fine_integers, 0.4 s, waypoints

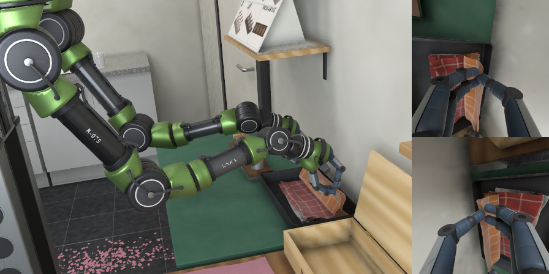R 767 -129 104, 48 -1 -88, -88 2 -48, 0, tips 0 -1 142, 12 15 145, -12 14 145. L 759 78 103, 49 -1 -87, 87 -1 49, 0, tips 0 3 144, 12 -11 143, -12 -7 147. Base. Camera 281 -1095 695, 14 92 -37, 98 -19 -10
76703,-12868,10400,-19222,19616,-5024,0,0,-110,14208,1151,1526,14497,-1151,1420,14507,75889,7830,10276,19436,19210,4910,0,0,307,14367,1151,-1143,14345,-1151,-712,14735,0,0,0

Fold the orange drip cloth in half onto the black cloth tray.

75410,-12846,9617,-19225,19619,-5016,0,0,587,13823,1151,905,14293,-1151,622,14223,74519,7790,9541,19440,19212,4915,0,0,-797,13765,1152,-964,14264,-1151,733,14056,3,22,0
